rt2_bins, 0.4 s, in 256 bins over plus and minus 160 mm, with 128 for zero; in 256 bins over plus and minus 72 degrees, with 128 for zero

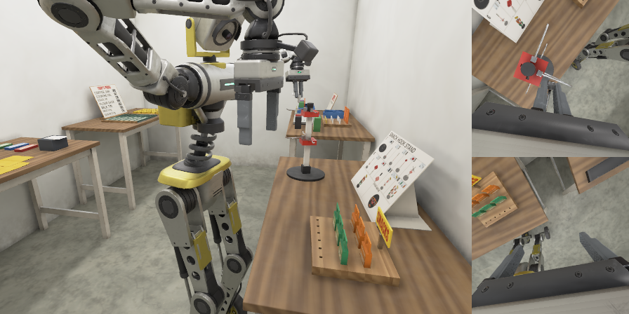R 348 -319 1165, 0 0 -100, 0 -100 0, 110. L 164 608 1137, 19 -24 -95, -78 -63 0, 13. Base. Camera 541 -782 1277, -44 84 -31, 89 46 -1

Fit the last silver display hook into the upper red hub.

0 128 128 128 128 128 128 0 158 156 107 124 125 112 255 128 128 128
